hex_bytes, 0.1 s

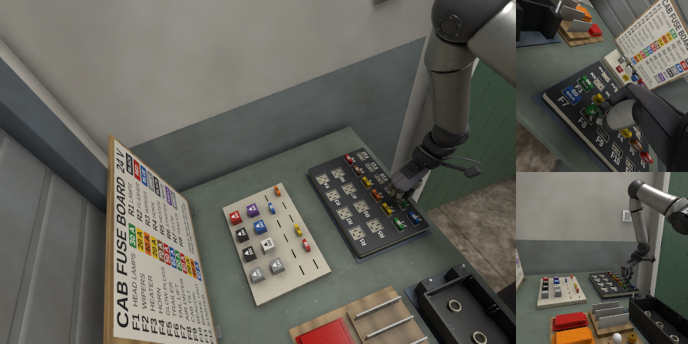R 242 677 406, -1 100 -3, -92 -2 -39, 0, tips 14 31 105, 14 48 107, 5 38 54, -8 35 48. Base. Camera 737, -15 77 63, 98 19 0

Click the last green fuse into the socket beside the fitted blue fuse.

801801816800800800FFF800800800800800800800800800800800800800800800
